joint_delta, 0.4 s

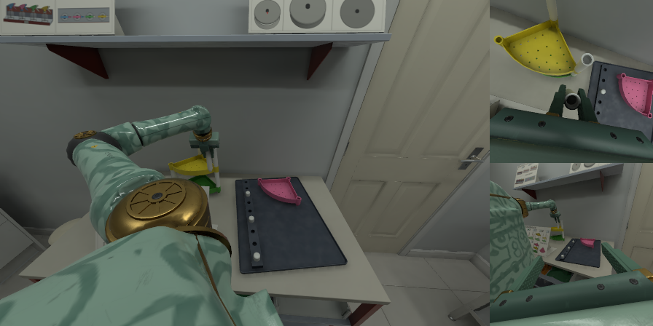R joints 14 46 1 125 -76 81 -85, 343 -162 382, 1 100 -7, 99 0 17, 110. L joints 93 122 -87 102 100 -92 77, 190 728 285, 14 38 -92, 93 -37 -1, 22. Torso joints 429. Base. Head 66 32. Camera 74 82 639, 35 77 -53, 91 -41 0

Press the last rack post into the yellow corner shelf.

R501500499499500500500500 L514495520319506487420490 B500500500 E499500
